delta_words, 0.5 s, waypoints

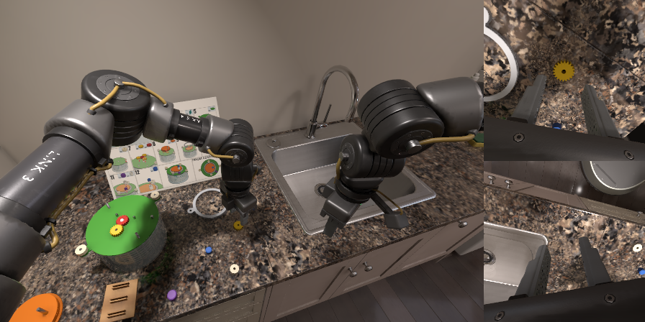R 207 458 273, 0 100 0, -71 0 -70, 35. L -10 600 391, 0 100 0, 61 0 -80, 44. Base. Camera 669, 0 69 72, 100 0 0

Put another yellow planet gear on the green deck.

R right 1 L left 1 down 55 away 1 B500500500
